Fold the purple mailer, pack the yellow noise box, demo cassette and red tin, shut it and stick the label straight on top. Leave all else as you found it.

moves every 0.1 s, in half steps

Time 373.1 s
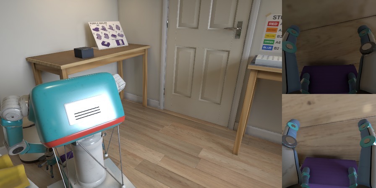C523 R401772592482598495498494400126t500427623i573500623m500573623r427500623e442654591 L339773533510599514401509503126t500573623i573500623m500427623r428500624e320671474

Lr491500495 B489500501
B490500501
B491500501
B491500501
Lm500495497 B492500501
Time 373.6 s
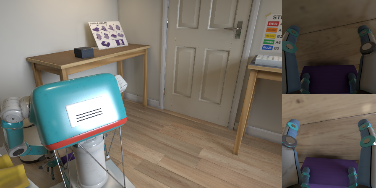C523 R404772588482598495498494400126t500427623i573500623m500572623r427500623e446654587 L342773529510599514401509504126t500573623i573500623m500427623r428500623e323671470

Lr491500496 B493500501
B494500501
Rm500505497r493500496 B496500501
Lr491500496 B497500501
hold
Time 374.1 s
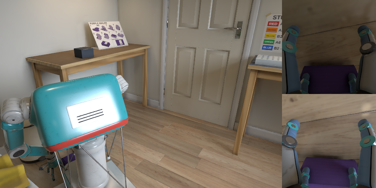C523 R405772585482598495498494400126t500427623i573500623m500573623r427500623e447654584 L344773527510599514401509503126t500573623i573500623m500427623r427500623e325671468

Rm500505498r493500496
hold
Lm500496498
hold
Rr493500497
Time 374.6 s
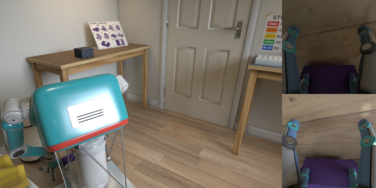C523 R405772585482598495499494400126t500427623i573500623m500573623r427500622e447654584 L344773527510599514400509503126t500573623i573500623m500427623r427500623e325671467

hold
hold
R490496490m500504499 L510494510r492500497
R489496488 L511494512m500496499
R488494487r493500498 L514492512
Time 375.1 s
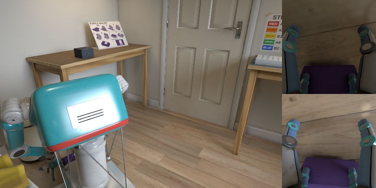C523 R405772585482598495498494400126t500427623i573500623m500573623r427500623e447654584 L344773527509599513400509503126t500573623i573500623m500427623r427500623e326671468

hold
L514492512
hold
Rm500506497r492500496 Lr490500495
hold
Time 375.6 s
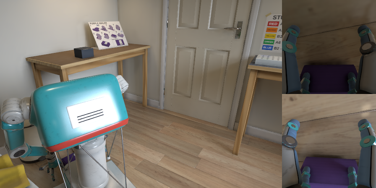C523 R405772585483598495498495400126t500427623i573500623m500572624r428500624e447654584 L344773527509599513400509503126t500573623i573500623m500428624r428500624e326671468

R489494488r491500495 L513490510m500494497r490500494
R488482491500500503500m500506497e510498493 L511478514e512492499
R485464494e522488483 L508460517504502499500e522478496
R485448494e528476477 L508444517m500494497r490500495e525464494
R489442488m500507497e526470478 L511440512e523460490
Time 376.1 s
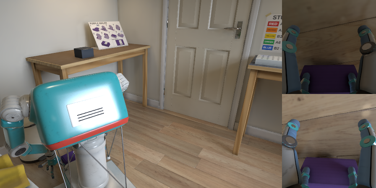C523 R404766586482598496498495400126t500427623i573500623m500572624r428500623e451651582 L343767528509599514400508503126t500573623i573500623m500428623r428500623e328667466

R492446486e523470478 L514442509m500494497r489500495e521460492
R494454482m500507496e516476471 L516452505e523460498
R494470479497498502500e502484456 L518468504e532458509
R494490479m500508496r491500495e496500458 L517486502502500496500e530472513
R494500482496498501500 L518494504
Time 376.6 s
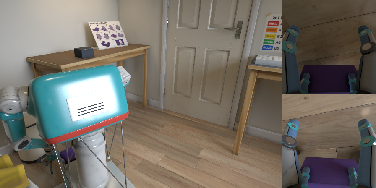C523 R405756586482598496498495400126t500427623i573500623m500572623r428500623e454645575 L343758527509599513400509503126t500573623i573500623m500428623r428500623e334656466

Lm500493497
hold
Lr489500495
Rr490500496
hold
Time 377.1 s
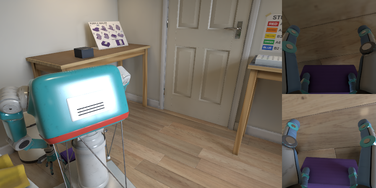C523 R405757585483598495498494400126t500427623i573500623m500572623r428500622e454645574 L344758527510599513400509503126t500573623i573500623m500428623r428500623e334657466

Rm500508497 Lm500492497 B500500499
Rr490500496 B500500497
B500500493
Rm500509496 B500500490
Lm500492496r488500494 B501500487
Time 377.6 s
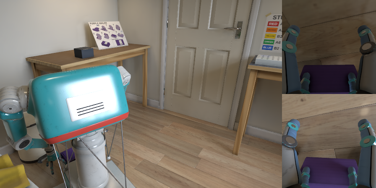C523 R407757585483598495497494400126t500427623i573500623m500572624r428500624e456645574 L345758528510599513401509504126t500573623i573500623m500428624r428500623e334657467

B501499486
B500499485
Rm500510495 B500498484
Lm500491496 B501497483
Lr487500494 B501497483
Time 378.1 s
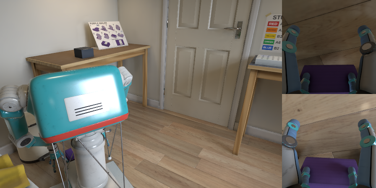C523 R413757586482598496491494401126t500427623i573500623m500572624r428500624e461645572 L348758532510599512401509510126t500573623i573500623m500428624r428500623e334657473

Rr489500494 B500496484
B500495483
Rm500511495 Lm500491495r487500493 B501494483
B501493485
B500493487
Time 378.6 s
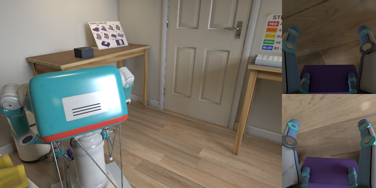C523 R419757587482598497485494401126t500427623i573500623m500572623r428500623e467645570 L351758537511599512402509516126t500573623i573500623m500428623r428500624e334657478

Lr487500493 B501492487
Lr487500493 B502492487
Lm500490496 B502491491
Rr488500494 Lr487500493 B502490494
hold
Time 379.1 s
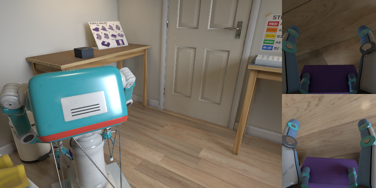C523 R424757587482598498482495402126t500427623i573500623m500572624r428500623e471645568 L354758539512599511402509520126t500573623i573500623m500428623r428500623e334657481

Lm500490495 B503490498
Rm500511494 B503490498
B503490497
Rr488500494 B502489494
B503489491
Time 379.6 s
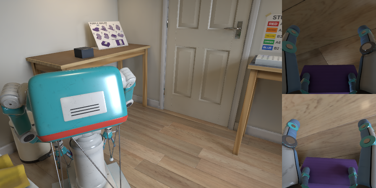C523 R425757587482598498480494402126t500427623i573500623m500572623r428500623e472645567 L354758540512599511403509521126t500573623i573500623m500428623r428500623e334657482

Lm500490495 B503489488
Rr488500494 Lr486500493 B503489488
Rm500511495 Lm500489495 B503488486
B503488484
B503487485
